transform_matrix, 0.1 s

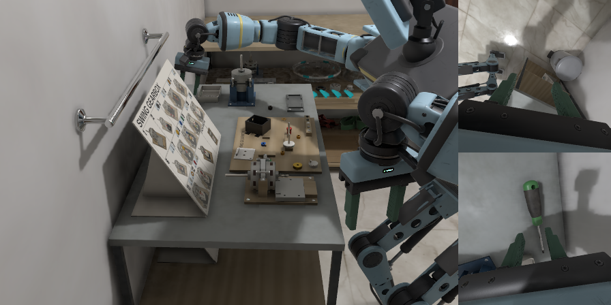R 591 -610 95, 20 -6 -98, 93 -30 20, 38. L 436 346 232, -1 0 -100, 100 0 -1, 64. Base. Camera 795 879 721, -19 -84 -51, -97 24 -3
right matrix: 0.305 0.932 0.196 0.591 0.952 -0.299 -0.061 -0.610 0.002 0.205 -0.979 0.095; gripper: 0.038
left matrix: -0.001 1.000 -0.008 0.436 1.000 0.001 0.004 0.346 0.004 -0.008 -1.000 0.232; gripper: 0.064
base: 0.000 0.000 0.000

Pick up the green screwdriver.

right matrix: 0.306 0.931 0.200 0.605 0.952 -0.299 -0.063 -0.614 0.001 0.210 -0.978 0.076
left matrix: 0.001 1.000 -0.008 0.436 1.000 -0.001 0.005 0.346 0.005 -0.008 -1.000 0.232
